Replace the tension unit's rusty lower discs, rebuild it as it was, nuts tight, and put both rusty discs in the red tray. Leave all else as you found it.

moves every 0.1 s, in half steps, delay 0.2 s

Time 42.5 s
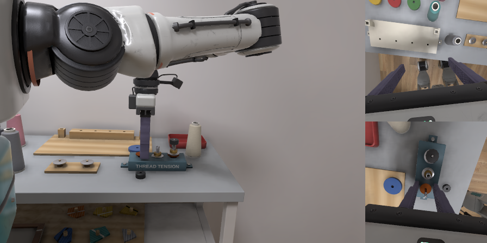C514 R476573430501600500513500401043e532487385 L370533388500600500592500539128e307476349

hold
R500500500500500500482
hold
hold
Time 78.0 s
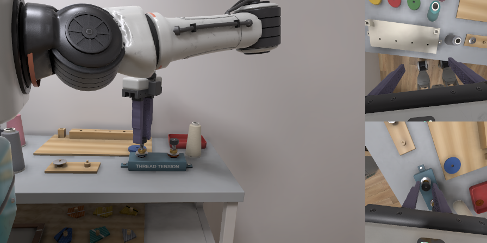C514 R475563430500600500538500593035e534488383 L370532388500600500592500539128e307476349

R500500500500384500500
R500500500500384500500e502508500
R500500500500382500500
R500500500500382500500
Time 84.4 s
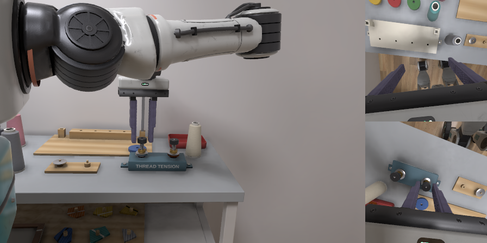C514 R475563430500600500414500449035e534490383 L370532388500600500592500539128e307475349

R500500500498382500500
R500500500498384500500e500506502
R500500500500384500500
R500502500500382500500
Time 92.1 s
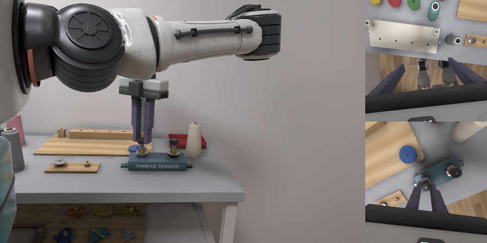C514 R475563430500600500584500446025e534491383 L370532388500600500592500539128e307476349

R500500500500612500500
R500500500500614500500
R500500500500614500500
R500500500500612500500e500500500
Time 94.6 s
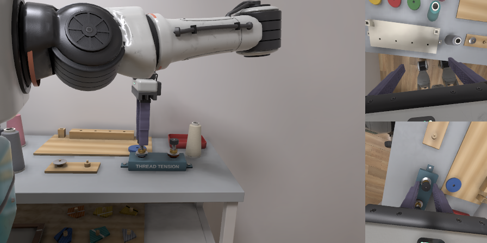C514 R475563430500600500469500595039e534490383 L370532388500600500592500539128e307475349

R526468504500532500500
R551478507500560500500
R571492507500582500500
R581500511498594500500
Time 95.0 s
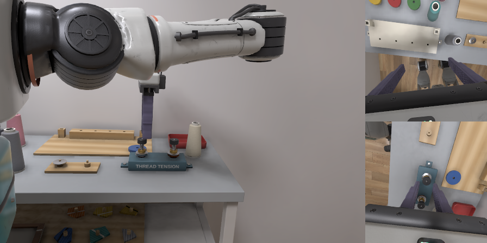C514 R481558431500600501494499600039e537496380 L370532388500600500592500539128e307475349

R571502509498586498500
R552500505500562498500
R530500502500536498500e501516492
R512500501
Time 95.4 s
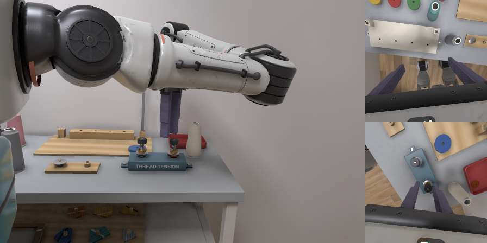C514 R495558432499600500548500588039e539510375 L370532388500600500592500539128e307475349

hold
R500500500500500498500
R500500500
hold
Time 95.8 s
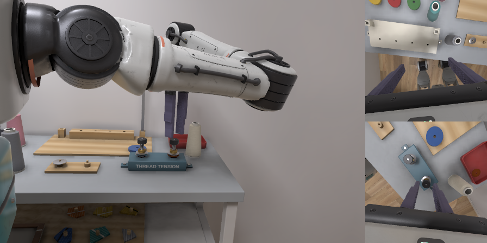C514 R497558433500600500557500582039e539512374 L370532388500600500592500539128e307476349

R500504500500502500500
R500514500500508500500
R500524500500510500500
R500526500
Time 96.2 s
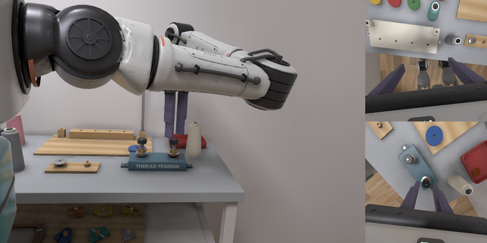C514 R497558433500600500559500581039e539512374 L370532388500600500592500539128e307476349

R500522500
hold
hold
R500498500500500500474
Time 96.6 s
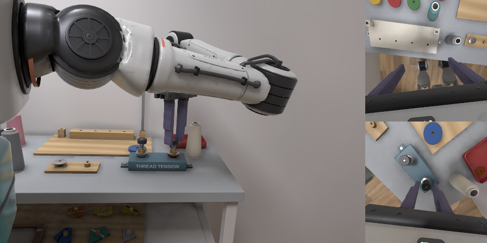C514 R498563433500600500562500579039e539515373 L370532388500600500592500539128e307476349

hold
hold
hold
hold
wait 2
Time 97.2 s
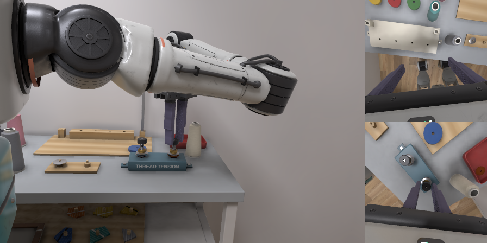C514 R498563433500600500562500579025e539515373 L370532388500600500592500539128e307476349

hold
R500500500500450500500
R500500500500400500500
R498500500500384500500
R498500500500384502500
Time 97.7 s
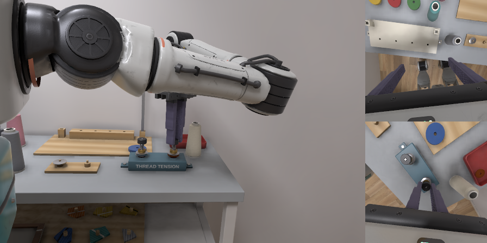C514 R498563433500600500539500592024e539515373 L370532388500600500592500539128e307476349

R498500500500382502500
R500500500500382500500
R500500500500382500500
R500500500500382500500
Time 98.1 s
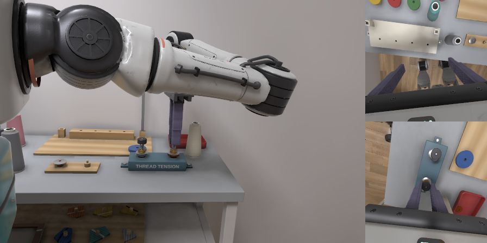C514 R498563433500600500453500588024e539515373 L370532388500600500592500539128e307476349

R500500500500382500500e502492498
R500500500500382500500
R500500500498382500500
R500500500498384500500
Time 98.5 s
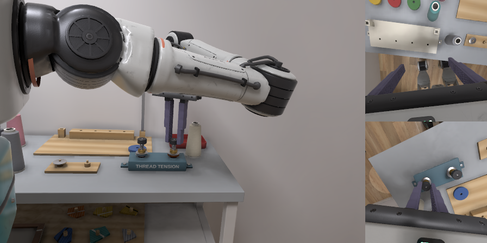C514 R497563433500600501402500518024e539514373 L370532388500600500592500539128e307475349

R500500500500384500500
R500500500500382500500
R500500500500382500500
R500500500500382500500
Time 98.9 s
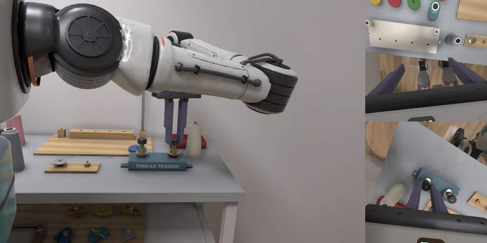C514 R497563433500600500417500444024e539514373 L370533388500600500592500539128e307475349

R500500500500382500500
R500500500500382500500
R500500500500382500500
R500500500500382500500
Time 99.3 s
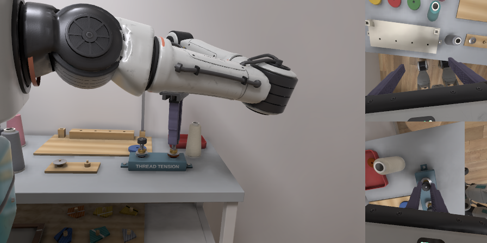C514 R497563433500600500493500400024e539514373 L370532388500600500592500539128e307475349

R500500500500382500500e500490502
R500500500498382500500
R500500500500382500500
R500500502500384500511
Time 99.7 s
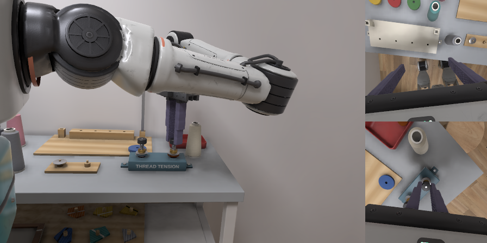C514 R497563433500600500573500432024e540514373 L370533388500600500592500539128e307476349

R500500502500384500500
R500500502500398500500
R500500502500480500500
R500500500500570500500
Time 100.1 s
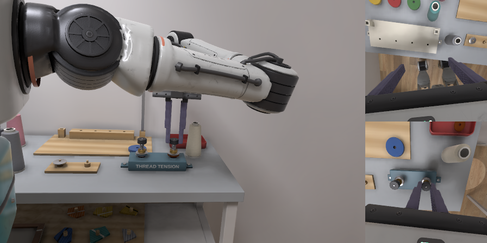C514 R497563433500600500597500524026e540514373 L370532388500600500592500539128e307476349

R500500498500612500500
R500500500500618500500e502494498
R500500500500618500500
R500500500500618500500
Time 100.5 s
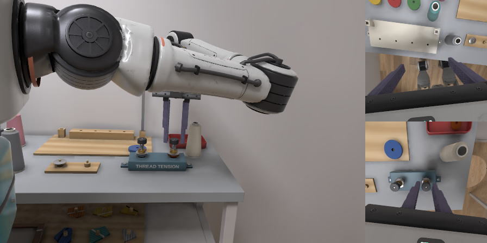C514 R497563433500600500599500486035e539514373 L370532388500600500592500539128e307476349

R500500500500618500500
R500500500500618500500
R500500500500618500500
R500500500500616500500
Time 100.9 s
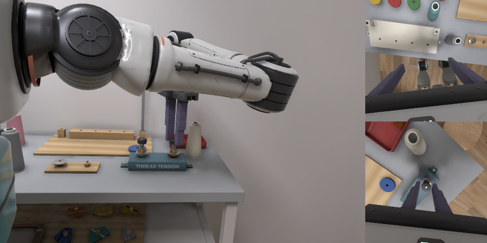C514 R497563433500600500541500409035e540514373 L370532388500600500592500539128e307475349

R500500500500616500500
R500500500500618500500
R500500500500618500500
R500500500500618500500e502496498
